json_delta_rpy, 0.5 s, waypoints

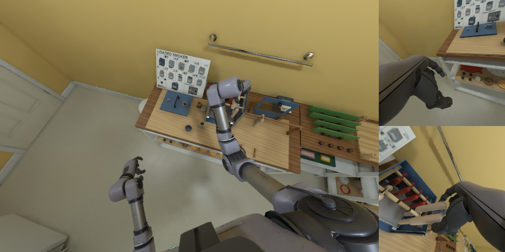R 496 -401 366, -23 -38 -90, 75 -65 8, 34, tips 14 11 125, 23 77 125, 5 44 68, -12 41 61, -27 39 55. L 362 237 126, 2 -27 -96, -99 -13 1, 36, tips 15 -11 124, 24 -81 126, 5 -43 74, -11 -40 66, -27 -38 59. Base. Camera 213 -19 935, 34 -12 -93, -33 -94 0

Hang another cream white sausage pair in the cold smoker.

{"right": {"position": {"x": 19.2, "y": -3.4, "z": -5.5}, "rotation": {"roll": -0.2, "pitch": -0.6, "yaw": 0.2}, "grip": 0.20, "thumb": {"thumb_x": 1.4, "thumb_y": 4.3, "thumb_z": -0.3}, "index": {"index_x": 0.1, "index_y": -4.1, "index_z": -0.5}, "middle": {"middle_x": 0.0, "middle_y": 0.0, "middle_z": 0.8}, "ring": {"ring_x": 0.1, "ring_y": 0.0, "ring_z": 0.3}, "little": {"little_x": 0.3, "little_y": -0.2, "little_z": 0.2}}, "left": {"position": {"x": -0.2, "y": -0.1, "z": -0.1}, "rotation": {"roll": -0.1, "pitch": 0.1, "yaw": 0.0}, "thumb": {"thumb_x": 0.0, "thumb_y": 0.8, "thumb_z": 0.0}, "index": {"index_x": -0.4, "index_y": 0.5, "index_z": 0.0}, "middle": {"middle_x": 0.0, "middle_y": -0.1, "middle_z": -0.7}, "ring": {"ring_x": -0.2, "ring_y": 0.1, "ring_z": -0.8}, "little": {"little_x": -0.2, "little_y": 0.0, "little_z": -0.3}}, "base": {"forward": 0.3, "left": -0.4, "turn_left": 0.0}}
